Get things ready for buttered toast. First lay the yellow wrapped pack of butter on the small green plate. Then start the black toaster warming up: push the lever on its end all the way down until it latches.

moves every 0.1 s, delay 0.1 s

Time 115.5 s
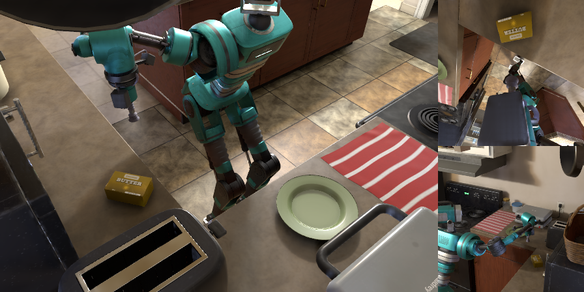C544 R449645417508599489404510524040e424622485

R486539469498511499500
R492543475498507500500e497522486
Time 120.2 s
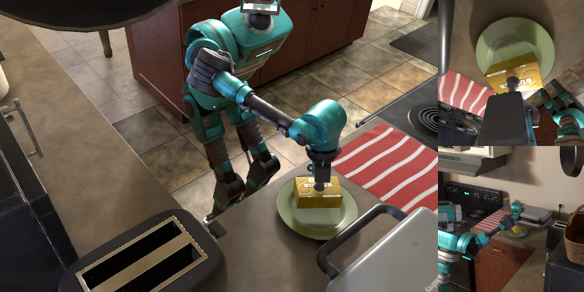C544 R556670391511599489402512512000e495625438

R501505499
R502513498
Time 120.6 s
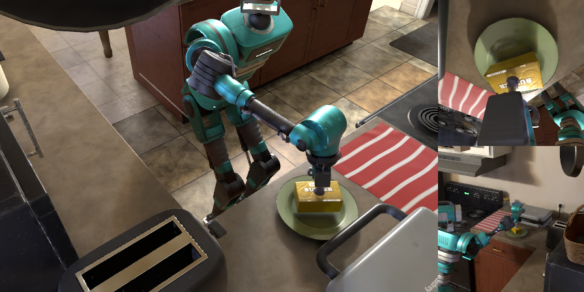C544 R556674390511599489402512512000e495626438

R501509500
R500508500500500500530
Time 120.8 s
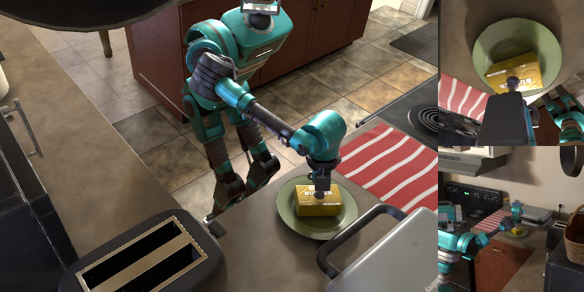C544 R557677390511599489402512512000e496628438

R499505499
R499504500
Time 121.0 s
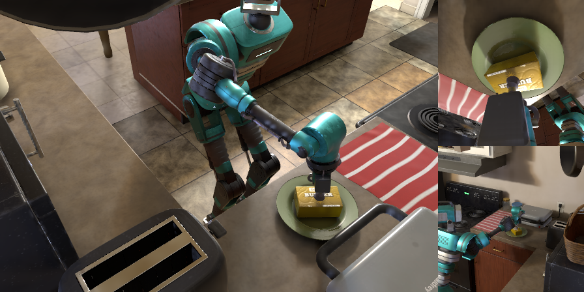C544 R557677390511599489402512512000e496628437

hold
hold
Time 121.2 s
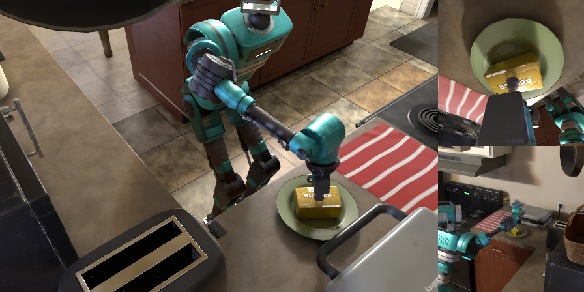C544 R557678390511599489402512512040e496628437

hold
R499490499
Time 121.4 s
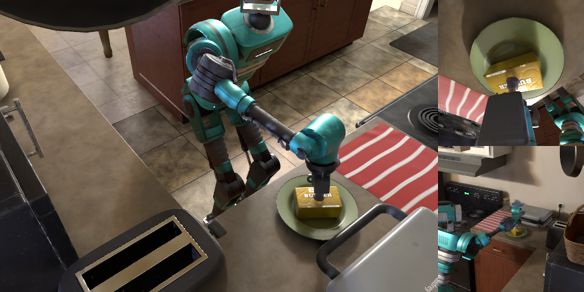C544 R557678390511599489402512512040e496628437

R498478498499500500500
R492468494497501501500e498490504
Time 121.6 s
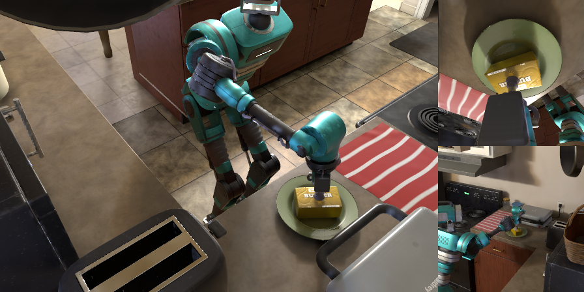C544 R556675390511599488402512512040e496628437

R483464489495501503500e496489504
R475465483493502504500e492488505
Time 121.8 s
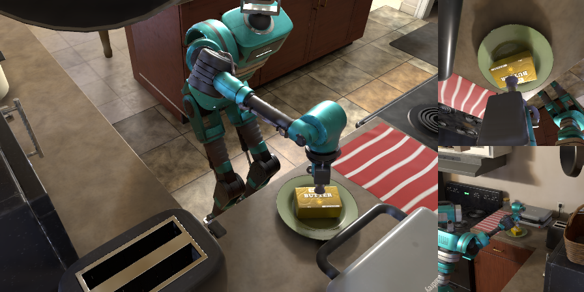C544 R554668388509598485401511513040e495625438

R470469479492503504500
R466475476491502505500
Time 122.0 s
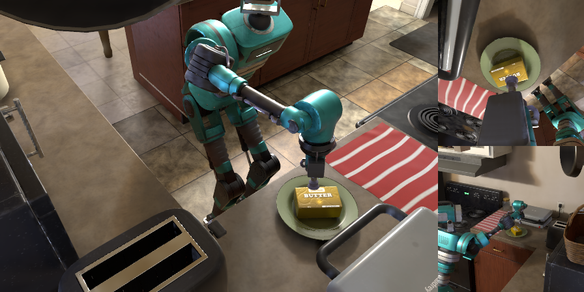C544 R548660384506598480401509514040e493623439

R463478475491502505500
R463480474491503505500
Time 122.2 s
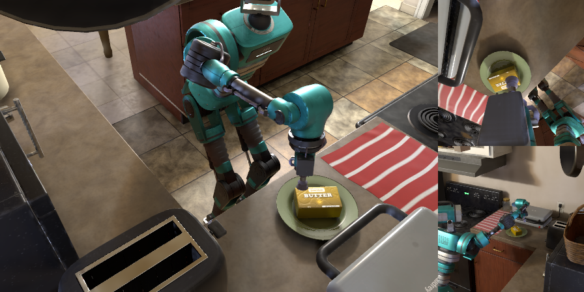C544 R540655378502596473401507515040e491621440

R463480474491503505500
R464481475490503505500
